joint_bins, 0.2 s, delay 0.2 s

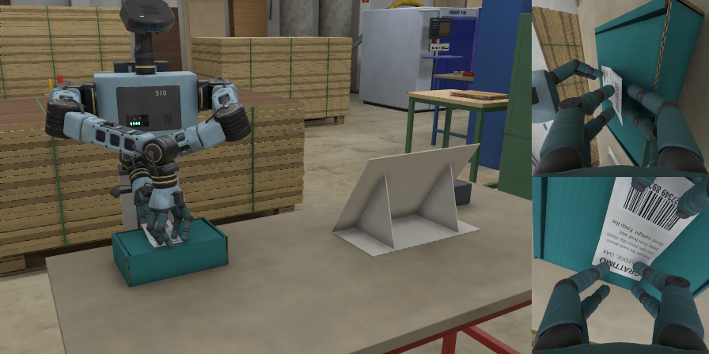R joints 88 6 -101 58 92 -74 -73, 572 -11 896, 9 5 -100, -57 82 -1, 29, tips 18 -21 131, 19 24 131, -19 23 131, -19 -23 131. L joints 82 0 -112 103 28 -99 121, 464 -39 904, 81 14 -57, -56 -9 -82, 16, tips 18 17 131, 19 -15 131, -19 -16 131, -19 15 131. Torso joints 694. Base. Camera 1731 -150 1388, -91 30 -28, 32 95 0

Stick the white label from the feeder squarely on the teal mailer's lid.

128 128 128 128 128 128 128 78 128 127 128 128 128 128 128 128 128 128 128 128 128 128 128 128 128 128 128 45 128 128 128 128 128 128 128 128 128 128 128 128 128 128 128 128
